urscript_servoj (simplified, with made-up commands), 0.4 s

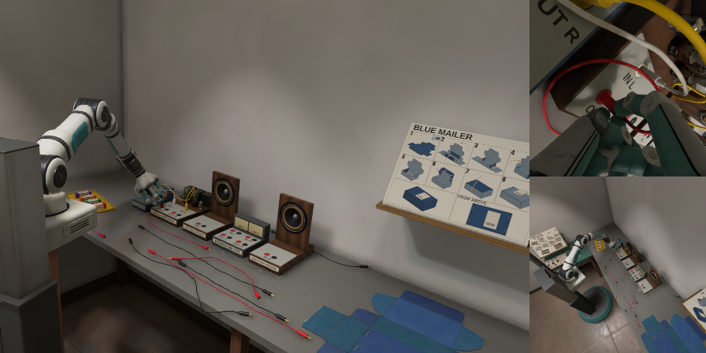R joints -16 63 70 -49 56 154, 743 38 75, 21 -59 -78, -33 -80 51, 22, tips 0 24 110, 8 -3 142, -16 -18 81, -6 8 143, -16 -5 147. Torso joints 703. Base. Camera -771 -934 787, 91 29 -30, 33 -94 9
servoj([-0.2843, 1.0910, 1.2262, -0.8499, 0.9750, 2.6823])
rq_move(219)
set_thumb([0.000, 0.024, 0.110])
set_index([0.008, -0.003, 0.142])
set_middle([-0.016, -0.018, 0.081])
set_ring([-0.006, 0.008, 0.143])
set_little([-0.016, -0.005, 0.147])
set_torso([0.703])
set_base([0.000, 0.000, 0.0000])

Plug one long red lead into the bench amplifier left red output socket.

servoj([-0.2808, 1.0822, 1.2339, -0.8472, 0.9724, 2.6776])
rq_move(224)
set_thumb([0.000, 0.028, 0.100])
set_index([-0.001, 0.003, 0.136])
set_middle([-0.012, -0.017, 0.093])
set_ring([0.004, 0.000, 0.135])
set_little([-0.015, -0.005, 0.147])
set_base([0.000, 0.000, -0.0001])
